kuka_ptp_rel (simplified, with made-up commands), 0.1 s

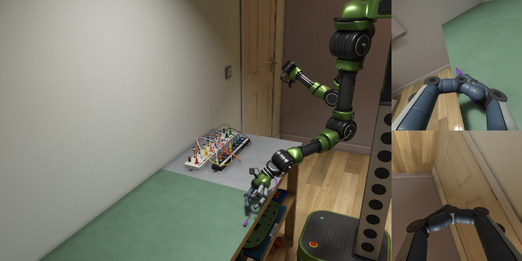R joints 15 7 113 -56 -102 -37, 533 -502 1064, 56 -65 -52, 83 48 28, 0, tips 0 -18 146, 12 -22 97, -12 20 146. L joints 57 -7 92 21 -34 56, 330 685 859, 5 92 -39, 85 -25 -47, 0, tips 0 17 146, 12 21 97, -12 -20 147. Torso joints 685. Base. Camera -47 1650 1624, 50 -78 -39, -86 -51 -7

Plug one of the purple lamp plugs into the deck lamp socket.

R: GRIP(0.5)
L: PTP_REL {A1 -0.18, A2 0.78, A3 -0.16, A4 -1.06, A5 -0.86, A6 4.61}
